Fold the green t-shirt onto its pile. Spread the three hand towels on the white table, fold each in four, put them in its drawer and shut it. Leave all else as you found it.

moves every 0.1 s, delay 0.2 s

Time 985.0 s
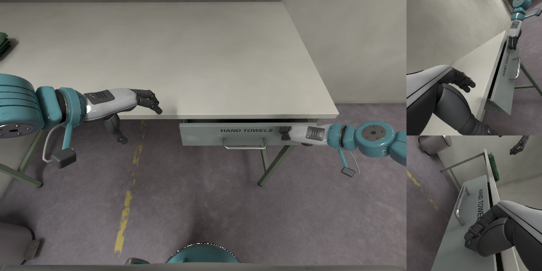C557 R568631331491586550404479519000t514541623i522551625m504549625e628557253 L462589314517597517431524432090t515506624i521401625m504401625e372552257 E500557

R500500508
R500500508
R500500508
R501500508501500499500
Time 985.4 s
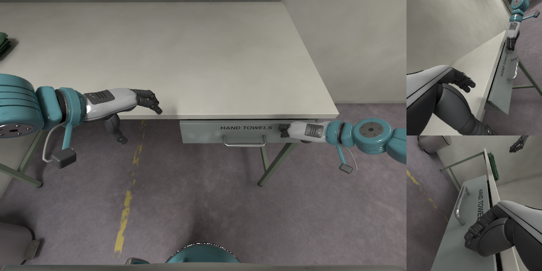C557 R568631334491586551404479519000t514541623i522551625m504549624e627558254 L462589314517597517431524432090t515506624i521401625m504401625e372552257 E500557

R501500507
R500500506
R500500505
hold
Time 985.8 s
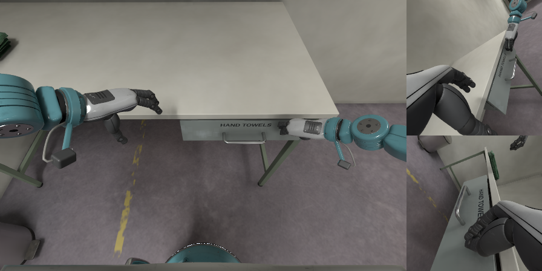C557 R568631337492585551404480518000t514541623i522551625m504549625e626559256 L462589314517597517431524432090t515506624i521401625m504401625e372552257 E500557

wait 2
R500500502
R500500503
R501500503
R501500504
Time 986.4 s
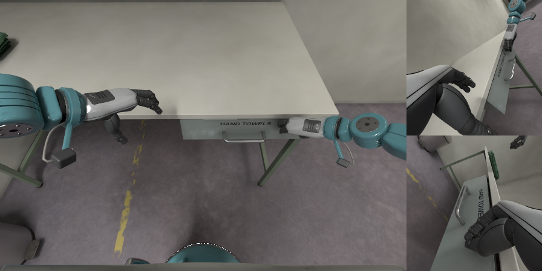C557 R567631338492585551404480518000t514541623i522551625m504549624e626560257 L462589314517597517431524432090t515506624i521401625m504401625e372552257 E500557

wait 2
R502500501 Lt500501500i500499500m500499500
R502500498499500501500t500501500i499500500m500503501 Lm500498500
R502499494498500501500t500495500i500506500m500508501 Li500499500
R501499491t500496500m500506500 Lt500501500i500499500
